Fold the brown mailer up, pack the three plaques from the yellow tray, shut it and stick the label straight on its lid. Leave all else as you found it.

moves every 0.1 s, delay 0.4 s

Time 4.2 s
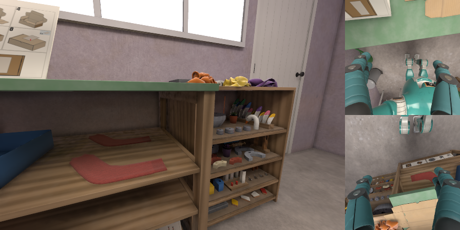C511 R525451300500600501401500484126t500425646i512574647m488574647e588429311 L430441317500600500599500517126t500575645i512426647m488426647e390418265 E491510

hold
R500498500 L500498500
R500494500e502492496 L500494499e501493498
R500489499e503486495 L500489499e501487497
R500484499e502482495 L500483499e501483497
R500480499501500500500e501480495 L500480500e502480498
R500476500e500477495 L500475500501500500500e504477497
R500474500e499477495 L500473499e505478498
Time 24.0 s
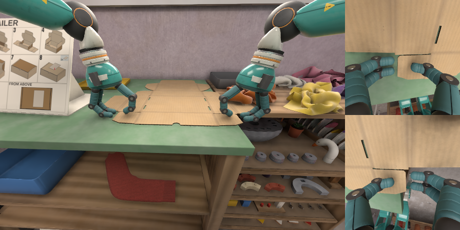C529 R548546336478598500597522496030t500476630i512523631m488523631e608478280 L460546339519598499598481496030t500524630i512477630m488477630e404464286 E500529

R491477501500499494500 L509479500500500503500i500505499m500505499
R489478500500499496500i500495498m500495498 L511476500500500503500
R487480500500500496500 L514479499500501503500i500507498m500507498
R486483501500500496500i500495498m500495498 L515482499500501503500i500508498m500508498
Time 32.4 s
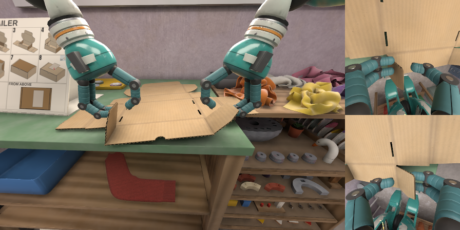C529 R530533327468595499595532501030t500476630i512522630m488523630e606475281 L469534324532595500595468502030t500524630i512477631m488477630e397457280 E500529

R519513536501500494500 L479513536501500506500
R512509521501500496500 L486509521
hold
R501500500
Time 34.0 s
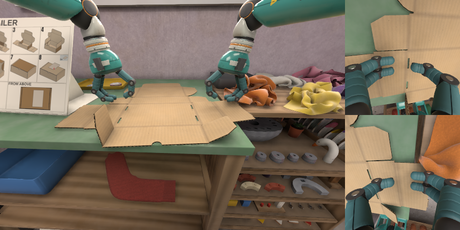C529 R542540356481598499598519501030t500476630i512523630m488523630e588476290 L456540353519598501598481502030t500524630i512477631m488477630e411464289 E500529

R500496458e529492483 L525498480511497510500t500518509
R501499457499500501500e527495483 L526500479508498508500i500493502m500493502
R502500456 L528505475504499505500
R502499458499500501500 L526509475e517497505
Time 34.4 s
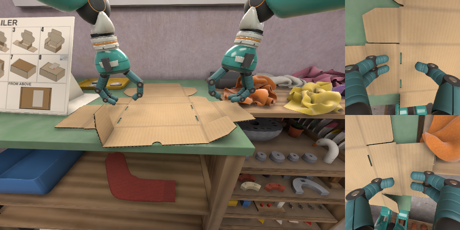C529 R541536344481598500598519501030t500476630i512523630m488523630e598474286 L464538348508599514600492503058t500536636i512461641m488461641e411457289 E500529

R501500459 L517514483
R501503461499500501500 L506516493
R500505464499500502500 L504512491
R499507470 L506509483499502500500
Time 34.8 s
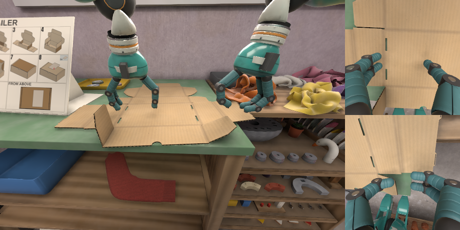C529 R542535324480598500598520500030t500476630i512523630m488523630e613471277 L476539338496596526600503505090t500554646i512447647m488447647e420451291 E500529

R499505483500500501500 L508509476m500503501
R499501495500500501500 L507508476499503500500
L507508476499503500500m500504501
L506509478498502500500t500501500m500505501
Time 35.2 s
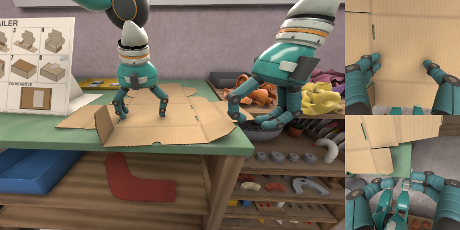C529 R542536309479598500598521500030t500476630i512523630m488523630e618471272 L480542335496596527600503505091t500553645i512447647m488445646e422453292 E500529

L504509484m500506501
Lm500507501
Lt500502501m500508501
hold
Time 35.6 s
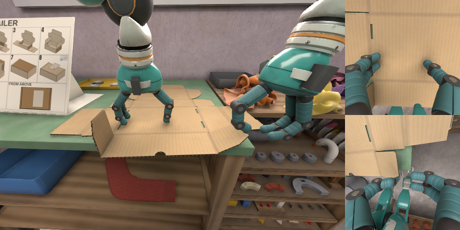C529 R541537304478597500597522500030t500476630i512523630m488523630e620471270 L484542325497596528600503501091t500553645i512447647m488443646e422451292 E500529

Lm500509502
Lm500509502
Lm500510502
R501499500 Lt500499500i500502500m500506501
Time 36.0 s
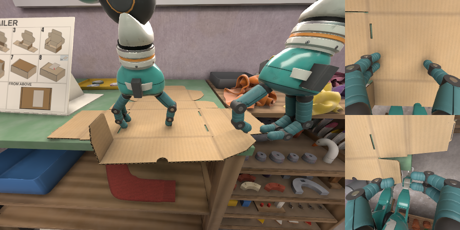C529 R541537304478597500597522500030t500476630i512523630m488523630e620471270 L485542323497596527600502501092t500554645i512447647m488444646e422451292 E500529

Lt500495500i500505500m500507501
Lt500492500i500507500m500509501
R500499501 L500509495
Lt500494500i500502500m500509501
R496502502500500501500 L499509495499501500500t500498500i500498500m500508501
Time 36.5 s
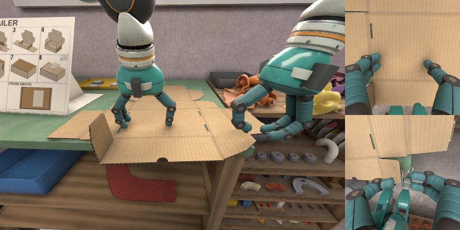C529 R542537304478597500597522500030t500476630i512523630m488523630e620471270 L485542323498596527600502501091t500553645i512448647m488444646e422451292 E500529

R489506504500499503500 L499509494499502500500t500499501i500497500m500507501
R488510504500499504500 L499509492498503500500t500501501i500496500m500506501
R492513502500500503500 L499509491498503500500
R490511500500500502500 Lm500505501
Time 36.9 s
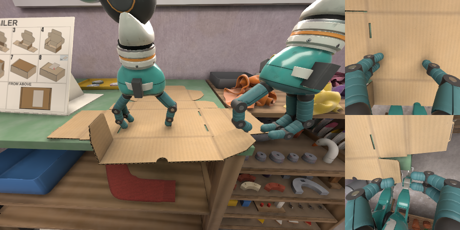C529 R541537305477597500597523500030t500476630i512523630m488523630e620471270 L485542323498596527600502500086t500551645i512453647m488443646e422451292 E500529

R480505500 L500509494499501501500t500501500
R474495500500500503500 Li500499500m500504501
R475484501500500507500 Lt500502500
R475480501500500510500e497496503 Li500499500
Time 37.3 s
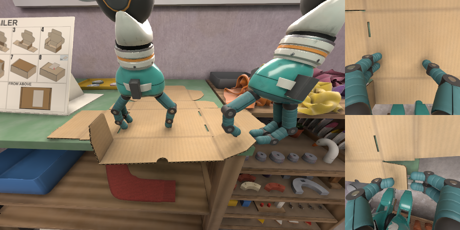C529 R536542306473596499596527501030t500476630i512523630m488523630e617475272 L485542321499596527600502497088t500551646i512449647m488444646e422451291 E500529

R472483500500500513500
R469492500500500512500
R469502500500500509500
R471509500500500506500m500499500 Li500499500
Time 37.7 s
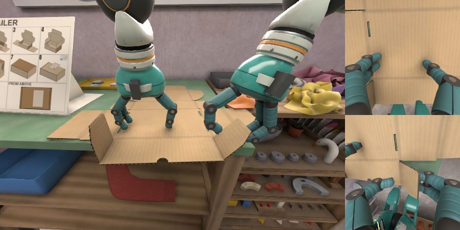C529 R527538306466594499594534501030t500476630i512523630m488523630e614477275 L486542321499596528600502497089t500552645i512449647m488444646e422451291 E500529

R477516500500501504500
R490509500500501501500
R505490500500500498500
R519480501501500495500 L498506499498499501500
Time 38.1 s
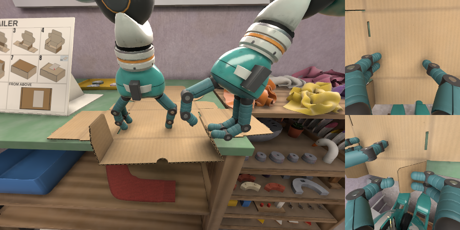C529 R513536305453588499588547501031t500476630i512523630m488524630e611479277 L486542321499596528600502497089t500552645i512448647m488443646e422451291 E500529

R528484501500500492500 L498500504498497500500
R529492512500500492500 L491493513499496500500
R523497531500500492500 L479487524
R517501545500499492500 L470487529499499499500t500501500m500501500
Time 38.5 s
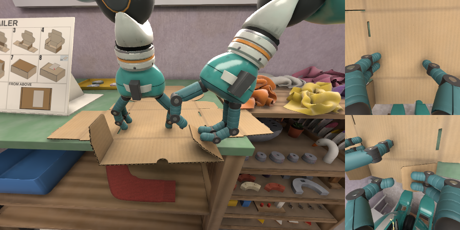C529 R511535305453588499588547501030t500476630i512523630m488523630e608482279 L486542321499596528600502497089t500552645i512448647m488444646e422451291 E500529

R499500498500500500500 L501501499500500500500
hold
hold
hold
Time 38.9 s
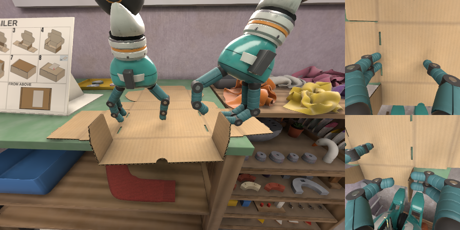C529 R523532317465594500594535501030t500476630i512523630m488523630e608475280 L477537329498597526600502501089t500553646i512448647m488447647e416450289 E500529

R498502501
hold
R501501500 L500500500
R504502512500500499500 L492499507499500499500
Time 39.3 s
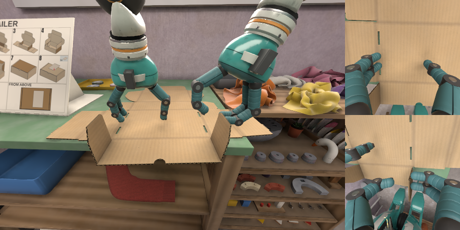C529 R521532311462592500592538501030t500476630i512523630m488523630e610475278 L481539326497596527600503501089t500554646i512448647m488447647e419450291 E500529

R507504527500500496500 L482497516497500498500
R508505535499499495500 L475497521496500497500
R510505537499499495500 L475497523496500497500
R512505540500500495500 L474498524495501495500
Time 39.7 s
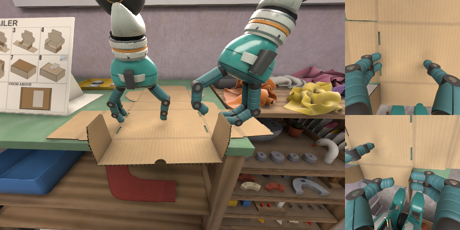C529 R522532313462593500593538500030t500476630i512523630m488523630e610476278 L480539327498597526600502501089t500554646i512448647m488447647e418450290 E500529

R514506546501500494500 L472500526493501493500
R515507547500500494500 L471503527491501492500
R516510544500500494500 L471503527490501492500
R518513540501500494500 L470503527490501492500
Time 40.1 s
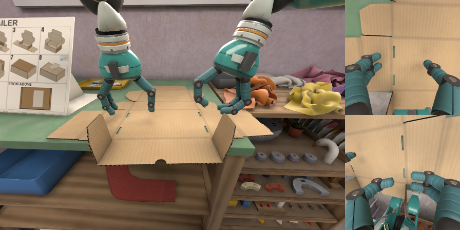C529 R527534329469595499595531501030t500476630i512523630m488523630e603476283 L469537336503598519600497500089t500554646i512448647m488447647e410452287 E500529

R519516535501500495500 L472502527491501493500
R514512522501500496500 L481502518494501495500
R506505508
L499500501
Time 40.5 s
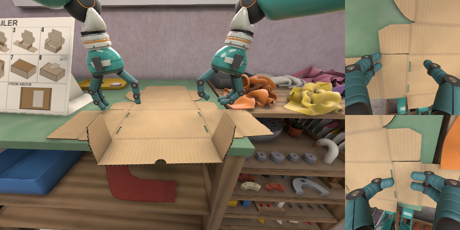C529 R534538348478597499597522501030t500476630i512523630m488523630e591476289 L457538347515599505599485500089t500554646i512448647m488447647e406459286 E500529

hold
hold
hold
R500501500
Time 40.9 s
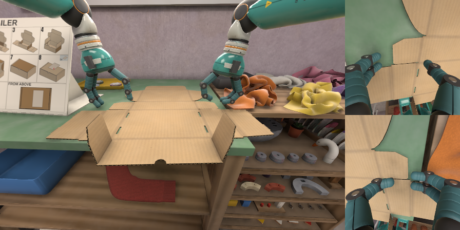C529 R538541354481598499598519501030t500476630i512523630m488523630e587477290 L452539352519598499598481501089t500554646i512448647m488447647e408463287 E500529

R500502500 L501501500
hold
hold
hold
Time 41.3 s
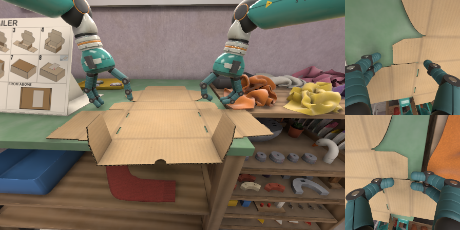C529 R538541354481598500598519501030t500476630i512523630m488523630e587477290 L452539352519598499598481501089t500554646i512448647m488447647e408463287 E500529

R500501501 L498503500500499500500t500497500i500502500m500503500
R500501502 L496506501t500489498i500511497m500511497
R500502503 L495508501t500488496i500512496m500512495
R500502503 L496508501t500491495i500513490m500513489
R500502503 L496508501500499500500t500495494i500513486m500513486
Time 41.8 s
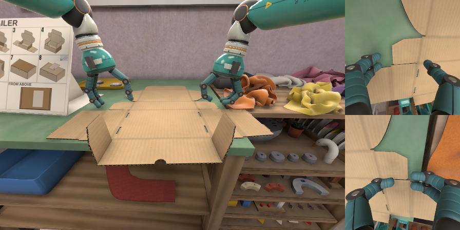C529 R538541354481598500598519501030t500476630i512523630m488523630e587477290 L452539352519598500598481501089t500554646i512448647m488447647e408463288 E500529

R500502503500499501500 L497508501t500493492i500511489m500511490
R500505502 L498508501t500488489i500510494m500510495
R500509500500500500500 L499509500i500508498m500508498
R500510500 L500510500t500494495
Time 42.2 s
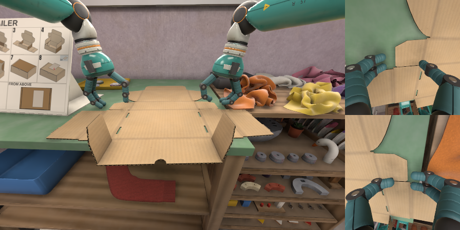C529 R538542355481598500598519501030t500476630i512523630m488523630e585478291 L450542352519598500598481502062t500542641i512463639m488463638e408465287 E500529

R500510500 L500510500t500496499m500503500
L500506500t500498501i500501500m500500501
Lt500498499i500503500m500503500
R499504500i500500501 Lt500496498i500505499m500505499
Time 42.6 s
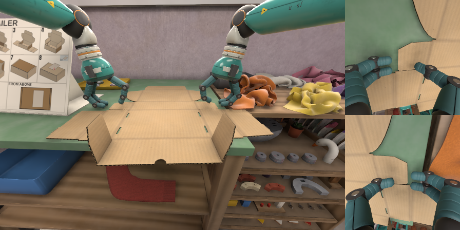C529 R538544356480598499598520502030t500476630i512523630m488523630e585479291 L449545352519598500598481502039t500530631i512474631m488474631e408467288 E500529

Rm500501501 Lt500495497i500505499m500505499
L503504500t500498501i500497502m500497502
R495503500 L507503500i500494503m500494503
R491503499 L511502500i500493503m500493503
